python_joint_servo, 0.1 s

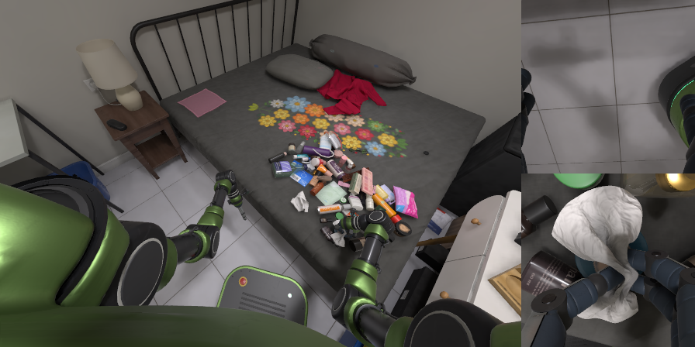R joints 22 3 83 39 -96 74, 465 -304 41, 3 -1 -100, -10 -100 1, 0, tips 0 6 140, 12 19 144, -12 19 145. L joints 10 13 63 24 -106 36, 483 247 -7, 5 0 -100, -69 -73 -3, 126, tips 0 75 145, 12 -74 147, -12 -74 147. Torso joints 453. Base. Camera 102 18 947, 55 14 -82, 25 -97 0
right.servo_j([0.391, 0.059, 1.453, 0.673, -1.682, 1.285])
right.gripper.move(0.000)
right.move_thumb(0.000, 0.006, 0.140)
right.move_index(0.012, 0.019, 0.144)
right.move_middle(-0.012, 0.019, 0.145)
left.servo_j([0.174, 0.233, 1.094, 0.417, -1.848, 0.632])
left.gripper.move(0.126)
left.move_thumb(0.000, 0.075, 0.145)
left.move_index(0.012, -0.074, 0.147)
left.move_middle(-0.012, -0.074, 0.147)
torso.move(0.453)
base.move(0.000, 0.000, 0.000)

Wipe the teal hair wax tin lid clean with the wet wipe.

right.servo_j([0.405, 0.098, 1.399, 0.672, -1.680, 1.264])
right.move_thumb(0.000, 0.025, 0.126)
right.move_index(0.012, 0.001, 0.136)
right.move_middle(-0.012, -0.002, 0.136)
left.servo_j([0.174, 0.234, 1.092, 0.416, -1.848, 0.633])
